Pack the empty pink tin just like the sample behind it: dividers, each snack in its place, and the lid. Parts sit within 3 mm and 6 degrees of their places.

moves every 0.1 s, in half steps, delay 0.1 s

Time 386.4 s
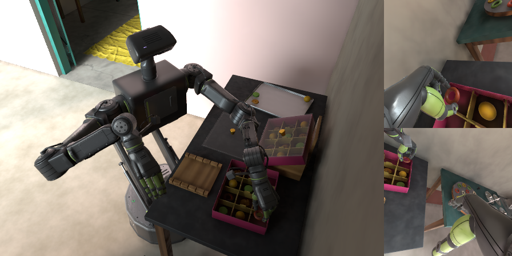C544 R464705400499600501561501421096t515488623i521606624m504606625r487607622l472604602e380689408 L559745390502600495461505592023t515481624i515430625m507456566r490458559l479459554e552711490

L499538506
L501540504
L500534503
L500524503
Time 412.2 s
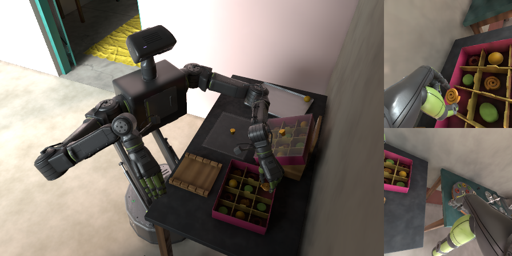C544 R464705400499600501561501421096t515488623i521606624m504606625r487607622l472604602e380689408 L571745421508600498461505592023t515481624i515431626m507456566r490458559l478459554e572707519

L499498506
L499498508
L499498506
hold
hold
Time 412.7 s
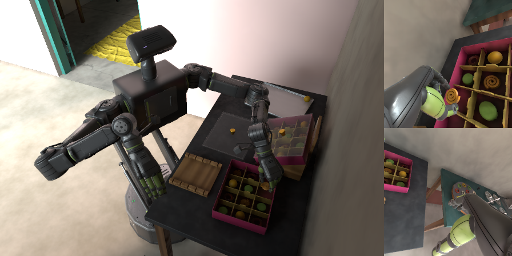C544 R464705400499600501561501421096t515488623i521606624m504606625r487607622l472604602e380689408 L571745422508600498461505592023t515481624i515431626m507456566r490458559l478459554e572707520

L500512503
L501526504
L501538504
L501542502
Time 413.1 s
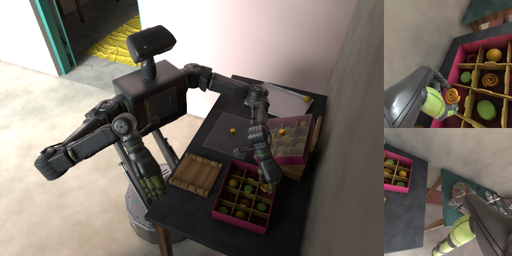C544 R464705400499600501561501421096t515488623i521606624m504606625r487607622l472604602e380689408 L571750422508600498461505592023t515481624i515431626m507456566r490458559l478459554e572710521

L500536503
L500524503t499494499
L500510503
hold
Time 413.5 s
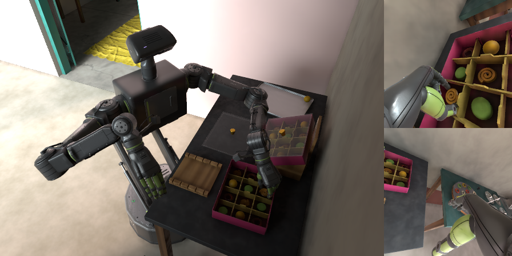C544 R464705400499600501561501421096t515488623i521606624m504606625r487607622l472604602e380689408 L571756422508600498461505592023t515481624i515431626m507456566r490458559l478459554e571713521

hold
hold
Lt500496500i501505499
Lt500499500i500502500
Lt500501500i500499500
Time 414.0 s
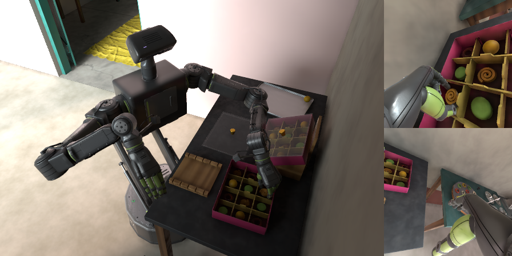C544 R464705400499600501561501421096t515488623i521606624m504606625r487607622l472604602e380689408 L571756422508600498461505592024t514482624i515431626m507456566r490458559l478459554e571713521

L498494501t500503500i500497500
L498478501t500502500
L500462503t501500500i500499500
L500452503t500502500i500494500m500500503r500500502l500500502
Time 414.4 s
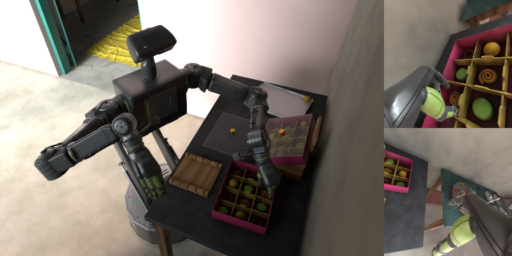C544 R464705400499600501561501421096t515488623i521606624m504606625r487607622l472604602e380689408 L571752422508600498461506592027t514484624i515428626m507456566r490458559l478459554e572711521

L502448506t501500500m500500506r500501505l500501504
L505444519500496500500m500500506
L511444537500492500500m500500505r500501503l501501503e512470521
L519438554501488502500t500499500r500500502e516466540
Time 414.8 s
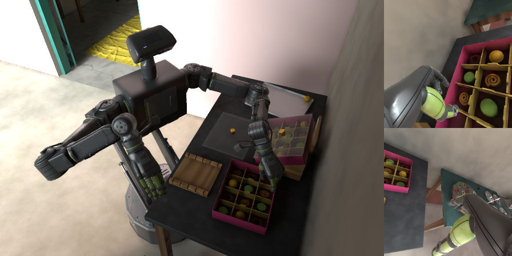C544 R464705399499600501561501421096t515488623i521606624m504606625r487607622l472604602e380689408 L572740426509600498458506591030t515485624i515422626m507457572r490459564l478461558e573705523

L524434570501486502500r500500502l500500502
L529432579501484502500l500500501
L531434582501482502500
L532440584501482502500
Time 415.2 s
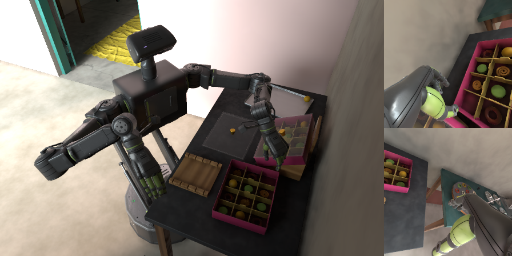C544 R464705400499600501561501421096t515488623i521606624m504606625r487607622l472604602e380689408 L578726442508600499447505585030t515484624i515422626m507457574r490459566l478461559e577699536

L536446588501482502500
L540456590501482502500
L541466592500482503500
L544476595500482503500
